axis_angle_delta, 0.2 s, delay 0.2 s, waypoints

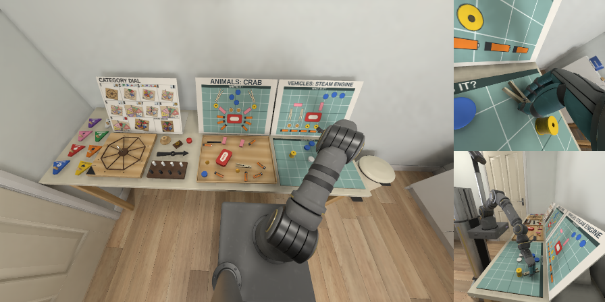R 517 -384 18, 0 0 -100, 46 -89 0, 12, tips 12 28 105, 17 52 105, 3 52 105. Base. Camera 11 161 699, 56 2 -83, 4 -100 0

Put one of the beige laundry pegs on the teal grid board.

position: 0.0 0.0 1.5; rotation: 0.50 -0.20 0.84 0.5; gripper: 2.7; thumb: 0.0 -1.0 0.0; index: 0.0 0.9 0.0; middle: 0.0 1.0 0.0
